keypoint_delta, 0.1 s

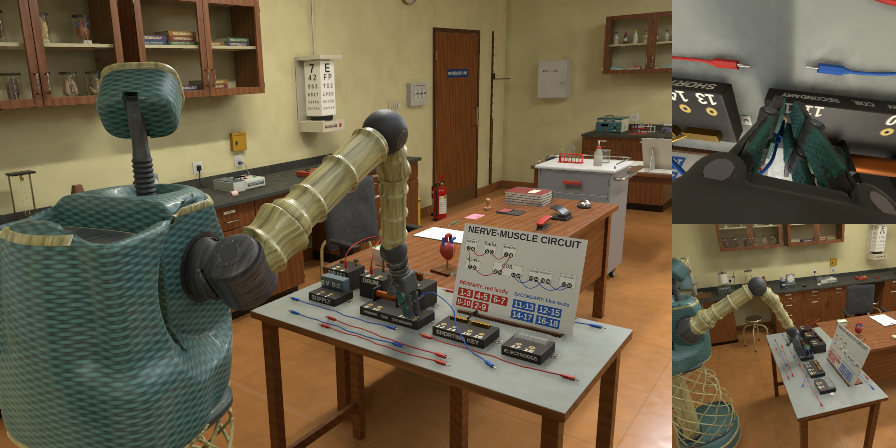R 217 752 1822, 25 95 19, -61 0 79, 10. Base. Camera 817, -1 24 97, 100 4 0

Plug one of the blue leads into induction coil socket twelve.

R498513500494501507507501490 B500500500
